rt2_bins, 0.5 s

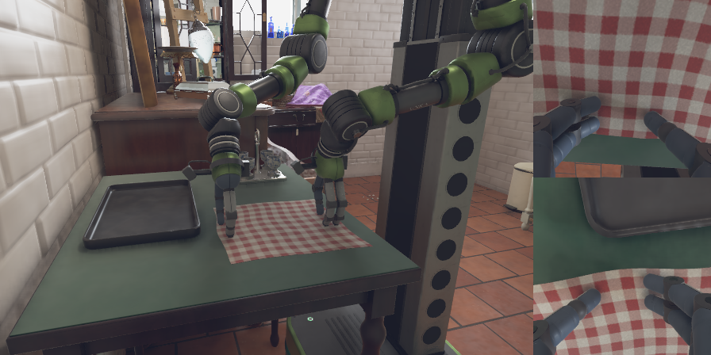R 468 138 17, 0 -2 -100, -3 -100 2, 43, tips 0 -30 145, 12 30 146, -12 30 146. L 248 143 17, 0 1 -100, -3 -100 -1, 44, tips 0 31 145, 12 -30 147, -12 -30 147. Base. Camera 567 803 320, -25 -92 -29, -96 26 0

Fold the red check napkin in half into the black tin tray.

0 128 128 126 128 128 128 164 128 127 129 128 128 128 128 129 128 128 128 127 128 128 128 166 128 128 128 128 128 128 128 128 128 128 128 128
